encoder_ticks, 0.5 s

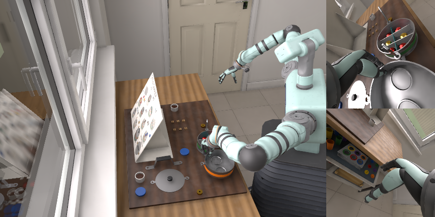R joints 46 112 -68 112 108 -20 1, 430 -462 867, 0 0 -100, 97 25 0, 81, tips 13 -10 103, 18 89 104, 3 90 105. L joints 91 85 -97 130 77 -47 53, 429 216 874, -11 8 -99, -79 59 13, 0, tips 13 -35 104, 18 -43 105, 3 -43 105. Torso joints 204. Base. Camera 280 1259 1954, 26 -75 -61, -95 -30 -4
2575,3320,1269,3325,3282,1824,2054,81,13,-10,103,18,89,104,3,90,105,3088,3016,942,3529,2926,1509,2647,0,13,-35,104,18,-43,105,3,-43,105,204,0,0,2048

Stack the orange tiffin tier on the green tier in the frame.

2575,3321,1269,3325,3285,1824,2051,81,13,-10,103,18,89,104,3,90,105,3248,3043,965,3495,3341,1427,2238,0,22,-80,66,15,-15,83,5,-24,93,203,0,0,2048
